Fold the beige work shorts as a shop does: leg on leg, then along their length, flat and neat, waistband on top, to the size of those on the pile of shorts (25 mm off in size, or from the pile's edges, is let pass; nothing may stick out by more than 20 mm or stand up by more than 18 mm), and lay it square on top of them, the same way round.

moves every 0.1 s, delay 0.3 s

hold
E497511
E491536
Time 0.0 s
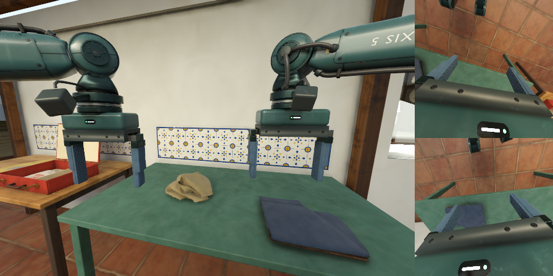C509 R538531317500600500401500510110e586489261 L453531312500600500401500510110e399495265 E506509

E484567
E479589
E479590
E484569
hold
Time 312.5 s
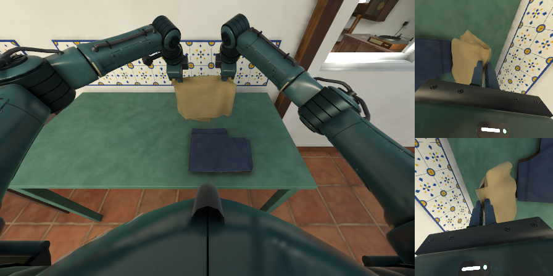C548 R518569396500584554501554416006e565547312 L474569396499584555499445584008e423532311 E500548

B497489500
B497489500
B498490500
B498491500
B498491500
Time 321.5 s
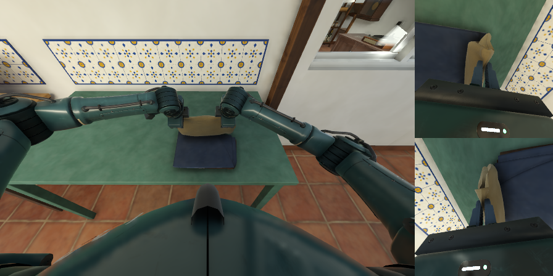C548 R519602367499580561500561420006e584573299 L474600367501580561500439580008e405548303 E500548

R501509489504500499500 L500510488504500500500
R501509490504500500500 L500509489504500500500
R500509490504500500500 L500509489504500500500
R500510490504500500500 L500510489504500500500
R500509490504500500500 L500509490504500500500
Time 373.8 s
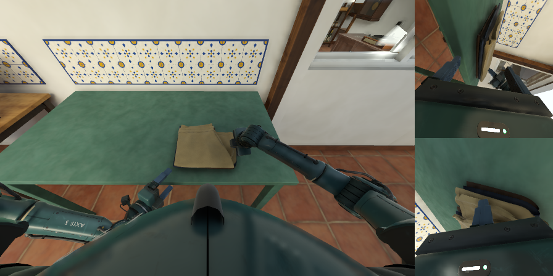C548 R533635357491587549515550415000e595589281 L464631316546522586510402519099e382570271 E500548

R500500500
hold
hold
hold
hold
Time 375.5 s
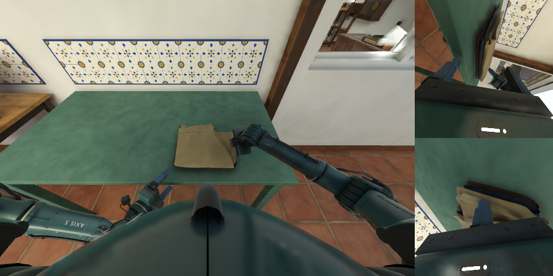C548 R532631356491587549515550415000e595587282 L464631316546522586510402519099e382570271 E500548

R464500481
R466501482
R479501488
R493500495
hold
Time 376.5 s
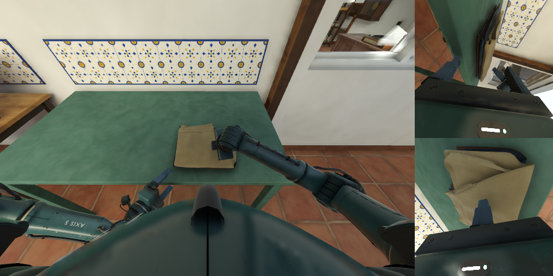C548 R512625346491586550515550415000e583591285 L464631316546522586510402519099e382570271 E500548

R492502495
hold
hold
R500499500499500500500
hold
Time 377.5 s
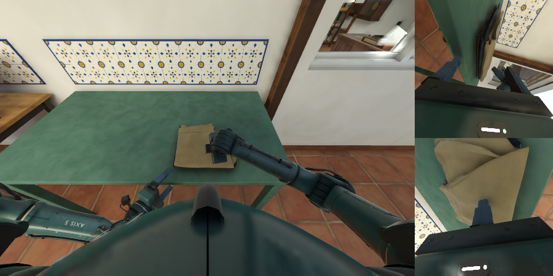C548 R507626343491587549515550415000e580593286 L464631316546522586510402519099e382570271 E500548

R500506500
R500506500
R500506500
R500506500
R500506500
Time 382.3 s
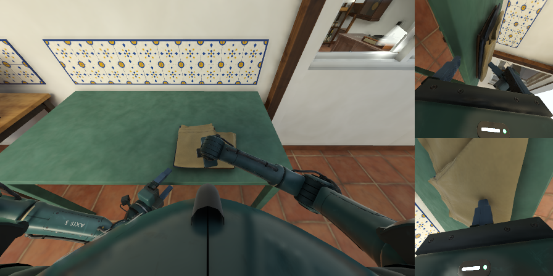C548 R499632342491587549515550415000e573595286 L464631316546522586510402519099e382570271 E500548

R500506500
R500506500
R500508500
R500500500
hold
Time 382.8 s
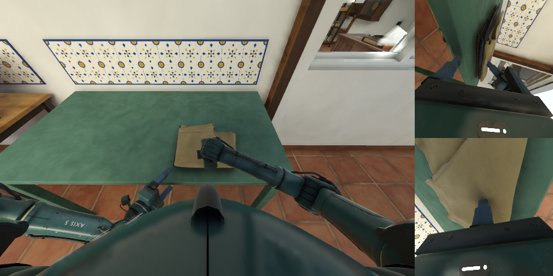C548 R499634342491586550515550415000e573596285 L464631316546522586510402519099e382570271 E500548

hold
hold
hold
hold
R500501500
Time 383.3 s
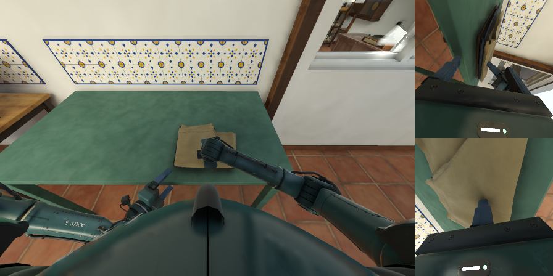C548 R499634342491586549515550415000e572596285 L464631316546522586510402519099e382570271 E500548

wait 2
R500499500
R500491500
R499482500
R496479500
R491482499
R482490498
R476496498
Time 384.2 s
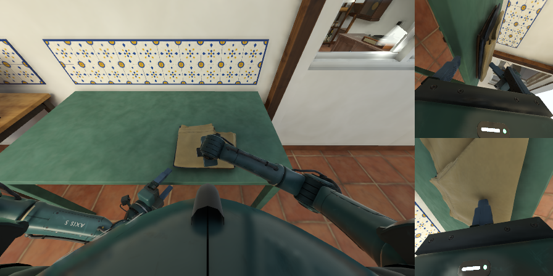C548 R499628342491587549515550415000e572594287 L464631316546522586510402519099e382570271 E500548

R482500498
hold
hold
hold
hold
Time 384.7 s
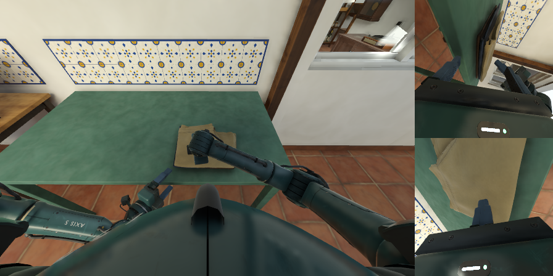C548 R491625341491587549515550415000e565594289 L464631316546522586510402519099e382570271 E500548

R500502500
R500505500
R500506500
R500506500
R500506500
R500506500
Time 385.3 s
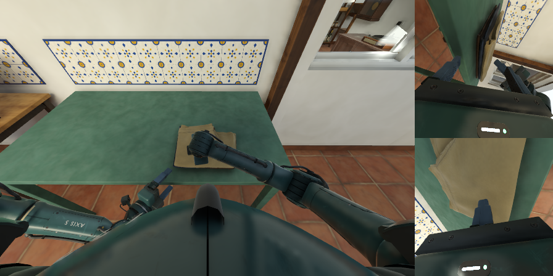C548 R491627341491587549515550415000e565594289 L464631316546522586510402519099e382570271 E500548

R500506500
R500506500
R500506500
R500506500
R500506500
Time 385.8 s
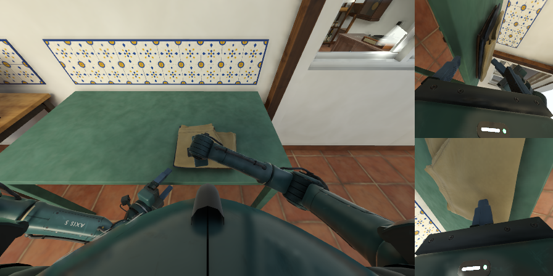C548 R491630341491587549515550415000e565595288 L464631316546522586510402519099e382570271 E500548

R500506500
R500506500
R500506500
R500506500
R500506500
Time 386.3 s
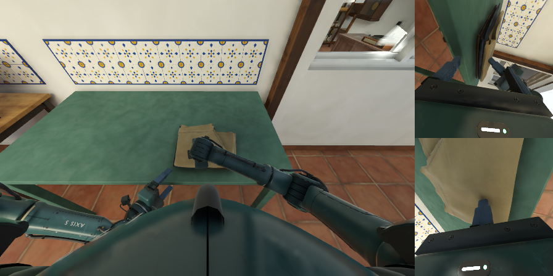C548 R491633341491587549515550415000e565596287 L464631316546522586510402519099e382570271 E500548

R500507500
R500500500
hold
hold
hold
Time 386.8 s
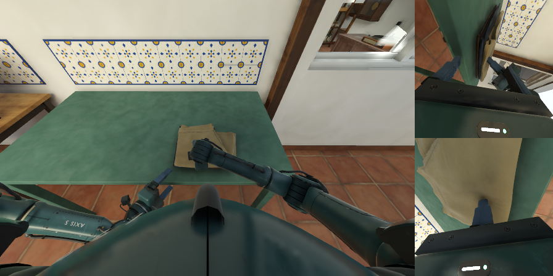C548 R491635342491586550515551415000e565596287 L464631316546522586510402519099e382570271 E500548

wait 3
R500499500
R500491500
R500481501
R503474502
R508473504
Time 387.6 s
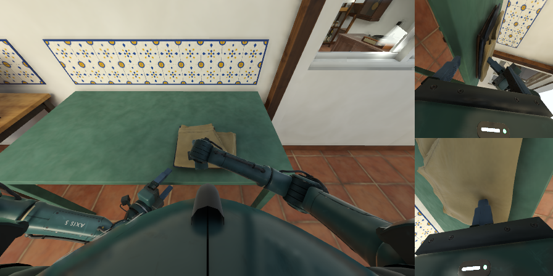C548 R491634341491587549515550415000e565596287 L464631316546522586510402519099e382570271 E500548

R516483507
R520494510
R515500507
hold
hold
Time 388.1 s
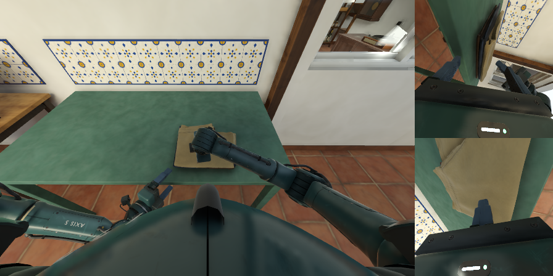C548 R496623343491587549515550415000e569593289 L464631316546522586510402519099e382570271 E500548

hold
R505497498501500500510
R510493495503499501517
R517488492505499501500
R522484489505498501516
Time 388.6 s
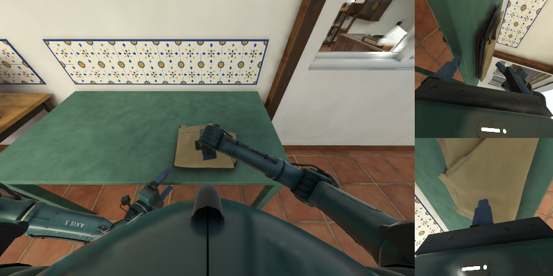C548 R498623345491587549516550415000e571592289 L464631316546522586510402519099e382570271 E500548

R525484488506498501500
R526487487507497501511
R526491487508497502500
R526495487509496502509
R527498486509495502500
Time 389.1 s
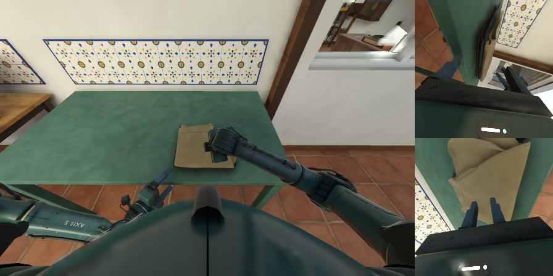C548 R508616339488581557517558420032e585592284 L464631316546522586510402519099e382570271 E500548

R528500486510495503510
R528500486510495503500
R528500485510494503509
R527501485510494503500
R526502485510495503511
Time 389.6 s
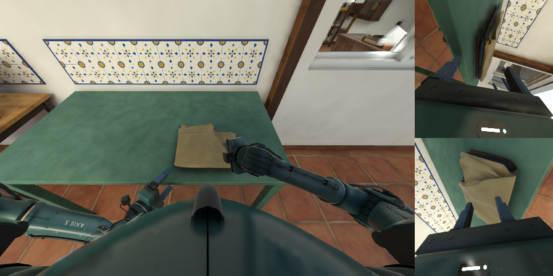C548 R523614332479570568520571433055e606588268 L464631316546522586510402519099e382570271 E500548

R524505485511495504500
R523509484511494504513
R521512483511494504500
R520514483512494505513
R518515483511493505500
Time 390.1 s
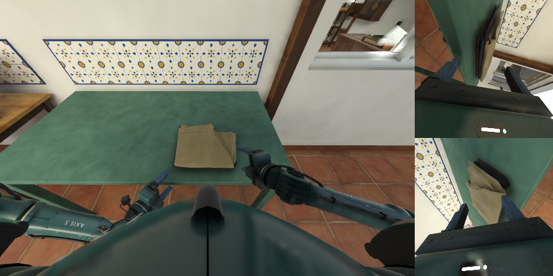C548 R536616324467554577520584450078e624576249 L464631316546522586510402519099e382570271 E500548

R517515484510493505505
R514512487508495504500e500499472
R510509490506497503500
R505505495
hold
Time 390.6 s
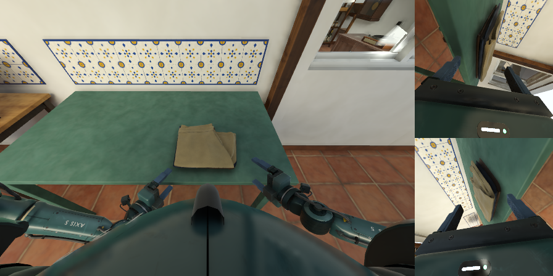C548 R547623315453534582516594470099e628570232 L464631316546522586510402519099e382570271 E500548

R500500500
hold
R500499500500500500492 L500500500500500500492
R497497504499501499500 L499496501499499501500
R493492508497502498477 L498491503497498501476
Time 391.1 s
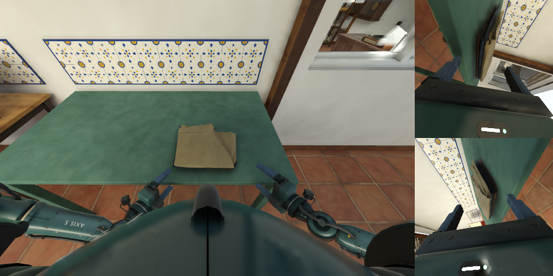C548 R548624314452531582515595473099e627571229 L464631316546522586510402519099e382570271 E500548

R489487513494504497500 L498486505496497502500
R486484516492506496500 L497482506494496503500
R484484519490507495481 L496479508493495503481
R482484521489507495500 L496478512492494503500
R481485524488506495481 L497479516491494504481
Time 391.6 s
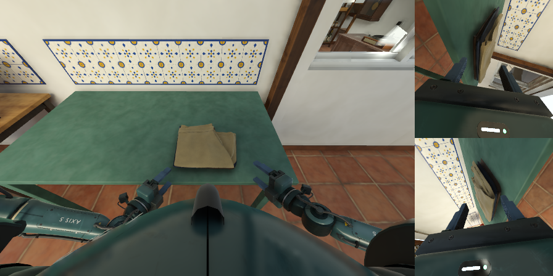C548 R544620319459539582517592465071e627572236 L463626317541528586512404526071e379566270 E500548

R480488527488506496500 L499482523490495504500e501482513
R479491530489505496488 L500486529489495504488e504481519
R480494531490505497500 L500490534488495503500e507480522
R481494532490504497489 L500491535488495503489
R481494532490504497500 L501491536488495504500
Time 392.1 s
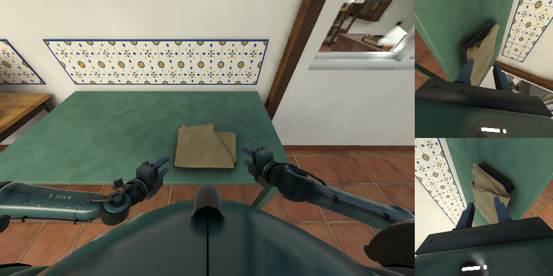C548 R534613332472558576520581445035e617582258 L462616327531546584516411543035e378557274 E500548

R481494532491505497489 L501491535488495504489
R481495532491505498500 L501492535488495504500
R482497533491504498494 L500494535488496503494
R483500533491504498500 L501498534488496503500
R484504533491504498500 L501502534488496503500e522483523
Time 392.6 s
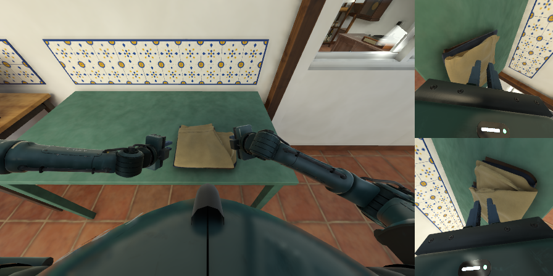C548 R524610349481572567520569431014e600586279 L463611346520565574517424562014e385547286 E500548

R485507534491504498500 L501506533488496502500e523485522
R486509534492504498500 L501508533488496502500
R486510534492503499500 L501509532488496502500
R486510535492503499492 L501508532489496502492
R486510536492503499500 L501508533489496502500
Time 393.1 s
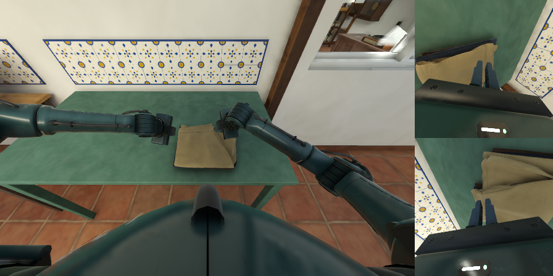C548 R516612367489583555517556419008e582582294 L464612364512580559516440578008e396539298 E500548

R487509532493503498500 L501507530490497502500
R491507523495503499500 L501506522493498501500
R495504514497502499500 L500504513495498501500
R498502506
R500500502500500500500
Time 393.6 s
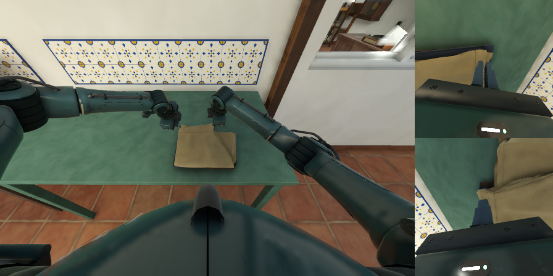C548 R509617383494590543514544411000e562574304 L465616379507590544513456589000e410539306 E500548

L500500500
hold
hold
hold
R499503501 L500502501
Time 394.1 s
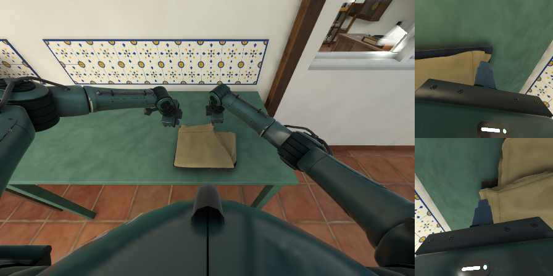C548 R508617385494591542513542410000e560573305 L465616381505591542512458590000e412540307 E500548

R499507502 L500506502
R499512503 L501511503
R499515504 L501514504
R498517504 L501515504
R497517504 L501515504
R498517505 L501515504e508506502
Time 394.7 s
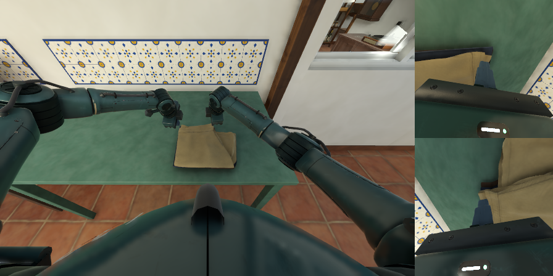C548 R508622386494591542513542410000e558574304 L465620382506591542512458590000e414543308 E500548

R498516505500500501500 L500514504
R498512503 L500511503
R499508502 L500508502
L500503502501500500500
R500501500
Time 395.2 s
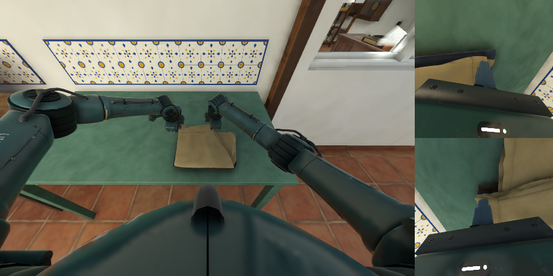C548 R507630389494591542513542410000e553574304 L466628384506591541512458590000e418547309 E500548

hold
hold
hold
R500502500 L500501500
R500503500 L500503500
R500504500 L500504500
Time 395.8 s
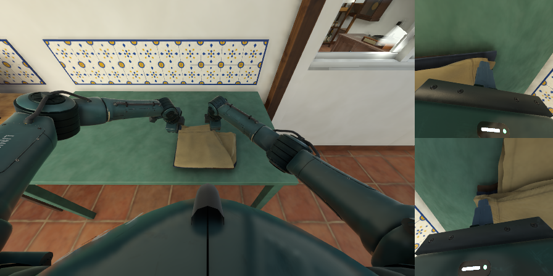C548 R507631389493590542513543410000e553575304 L466629384506590542512457590000e418548309 E500548

R500503500 L500504499
R500503500 L501503499
R500504500 L500504500
R500504500 L500504500
R500504500 L500504500
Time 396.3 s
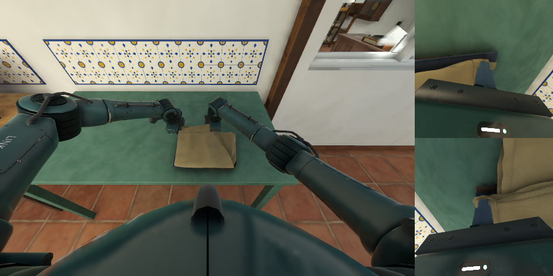C548 R507633389493590542513543410000e552575304 L466631384506590542512457590000e418549309 E500548

R500503500 L500503500
R500503500 L500503500
R500503500 L500503500
R500504500 L500504500
R500504500 L500504500
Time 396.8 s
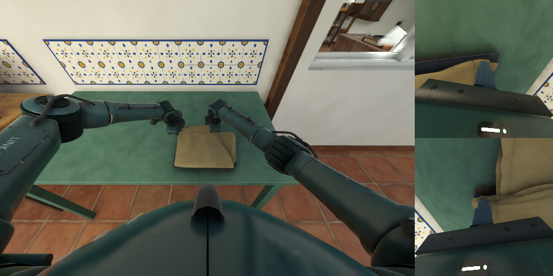C548 R507635389493590542513543410000e551575303 L466633384506590542512457590000e419550309 E500548

R500505500 L500504500
R500500500 L500500500
hold
hold
hold
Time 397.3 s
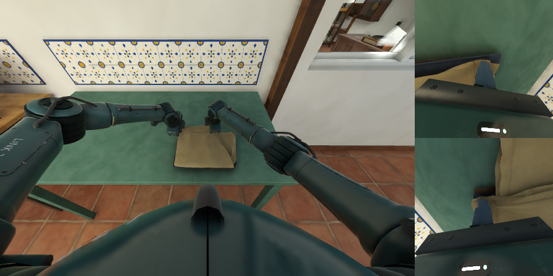C548 R507635389493590542513543411000e551575303 L466634384506590542512457590000e419551309 E500548

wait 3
L500501500
L500502500
L500503500
L500503500
L500503500
L500503500
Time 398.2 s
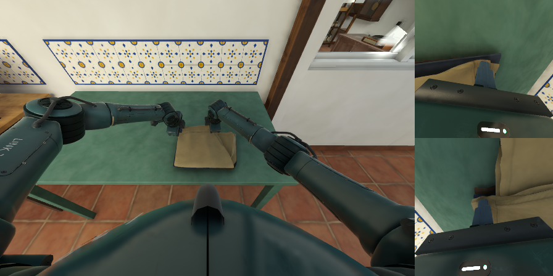C548 R507635389493590542513543410000e551575303 L466634384506590542512457590000e419551309 E500548

L500500500
hold
hold
R500500500
hold
hold
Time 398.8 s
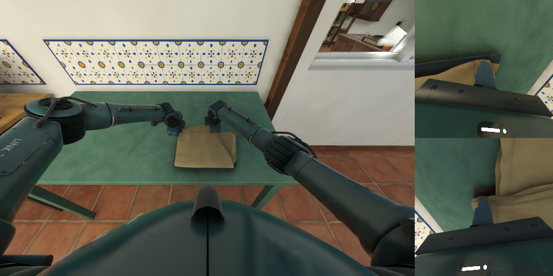C548 R507635389493590542513543410000e551575303 L466634384506590542512457590000e419551309 E500548

R500501501 L500501501
R500501502 L500501502
R500501503 L500501503
R500501503 L500501503
R500501503 L499501503
R500501503 L499501503
R500501503 L500501504
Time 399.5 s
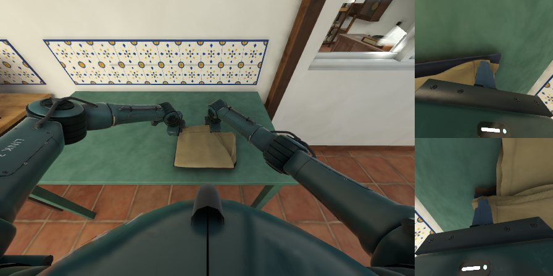C548 R507635390493590542513543410000e550575304 L466634385506590542512457590000e420552309 E500548

R500501503 L500501504
R500501503 L500501503
R500501503 L500501503
R500501503 L500501503
R500501503 L500501503
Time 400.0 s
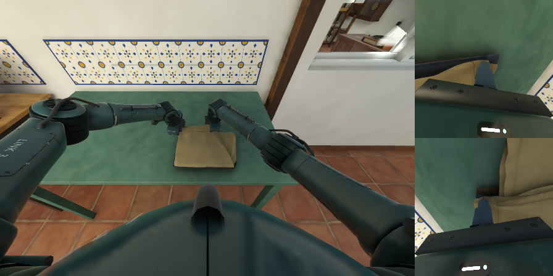C548 R507635391493590542513543410000e548573304 L466634386506591542512457590000e421552309 E500548

hold
L500501502
hold
hold
R500501501 L500502502
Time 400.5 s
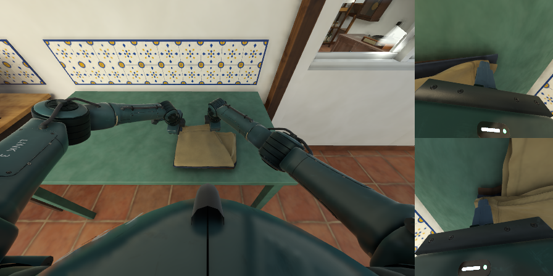C548 R507635392493590542513543410000e547572304 L466634387506590542512457590000e422552310 E500548

R500501502 L500502503
R500501503 L500501503
R500501503 L499502503
R500501503 L499502504
R500501503 L500501504
R500502503 L500501504
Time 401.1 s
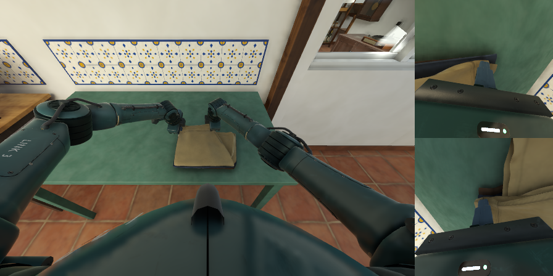C548 R507635393493590542513543410000e546571305 L466634388506590542512457590000e422553310 E500548

R500501503 L500501504
L500502504
R500502502 L500502504
R500502502
hold
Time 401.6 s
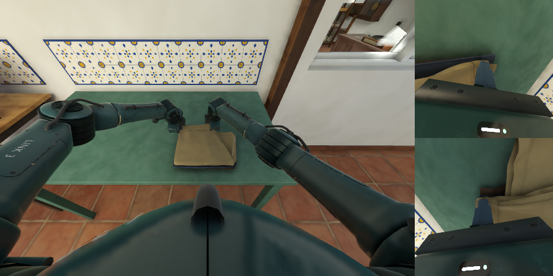C548 R507635394493590542513543410000e544570305 L466634390506591542512457590000e424554310 E500548

hold
hold
R500498501 L500498501
R500494500 L500493501
R501488499 L500488500
R501484498 L500483498
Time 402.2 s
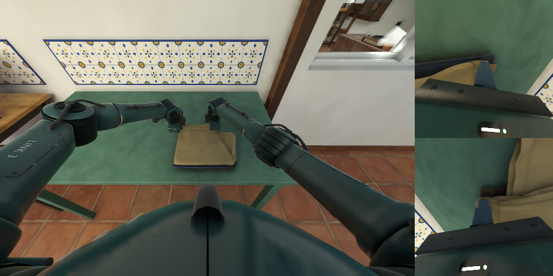C548 R507635394493590542513543410000e543569305 L466634390506591542512458590000e424554310 E500548

R501482495 L499482495
R501483492 L499482492
R503484491 L499484490
R503484491 L499483491
R502484490 L499484490e490484498
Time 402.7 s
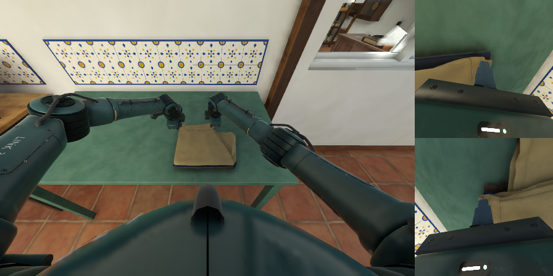C548 R507628392493590542513543410000e551571305 L465627389506590542512457590000e419548309 E500548

R502485490 L500485491e491486498
R502488493 L500488493e493491498
R501493496 L499493495
L500496498
hold
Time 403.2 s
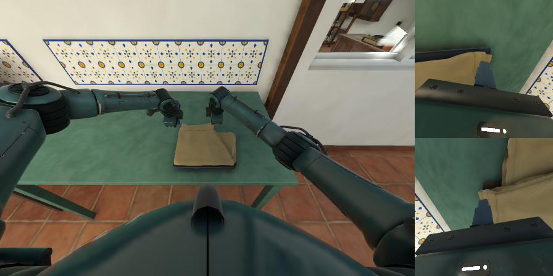C548 R508619387494590542513543411000e558573305 L465618384506590542512457590000e414541308 E500548

hold
hold
R499499495502501500500 L500500496502500500500
R498498489505501500500 L500500490505500500500
R498499481508502500500 L501499482508499499500
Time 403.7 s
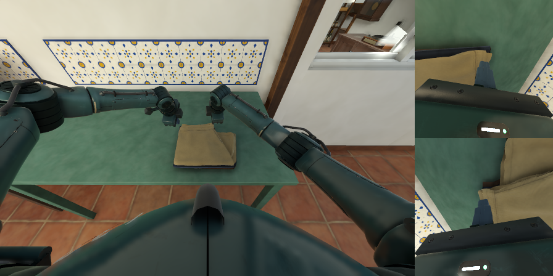C548 R508619387494591542513542410000e559573305 L465617383506590542512457590000e413541308 E500548

R498498475511502501500 L502498476510498498500
R497498471512502501500 L502498474511498498500e481499490
R496498471512503501500 L502498474512498499500e484501491
R496498472512503501500 L502499474512497499500
R497499472512502501500 L501499474512497499500
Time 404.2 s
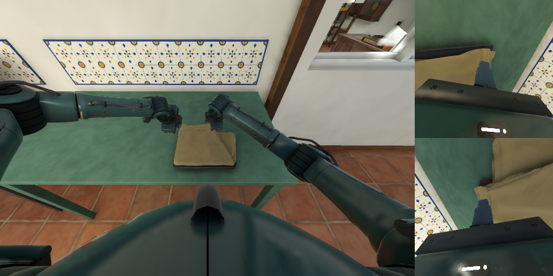C548 R507618376494583556510556418000e568582298 L465617373506583555509444583000e405540304 E500548

R496499473512502501500 L502499476513498499500
R496501474512502501500 L503501476513498499500
R497503475513502500500e508512485 L502503476513498499500
R496505475513502500500 L502504476513498500500
R496505475513503501500 L503505476513498500500
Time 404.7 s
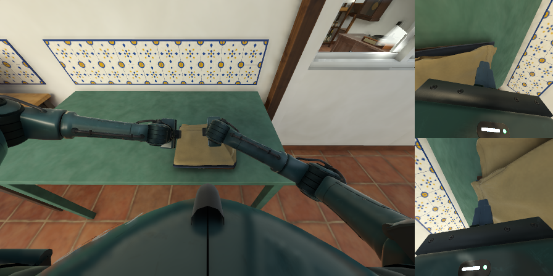C548 R505617361495568573505573432000e575591289 L466616360504568573505427568000e399546299 E500548

R496505475513503501500 L503504477514498500500e504520498
R496505475514502500500 L503504477514498500500e506520499
R497506475513502500500 L503504477513498499500e507522498
R497508477512502500500 L502507478512498499500e508524497
R497510480512501500500 L501510480512499500500e510524497
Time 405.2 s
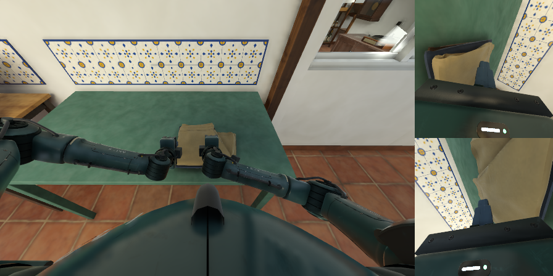C548 R503619346498546589502589454000e577598281 L467618346501546589501411546000e399557297 E500548

R497517484511501500500 L501517485511500500500e511525496
R499522488509501500500 L501522489509500500500e509527492
R499519492506500500500 L501519493506500500500e505524490
R500513495 L500512496503500500500e502516491
R500507498501500500500 L500506498e500508495
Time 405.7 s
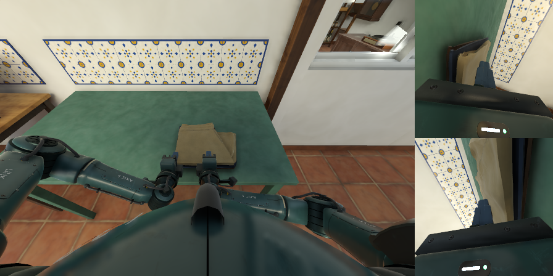C548 R502626338500529596500596471000e575603273 L468625338500529596500404529000e404570295 E500548

hold
L500501500500500501500
hold
hold
hold
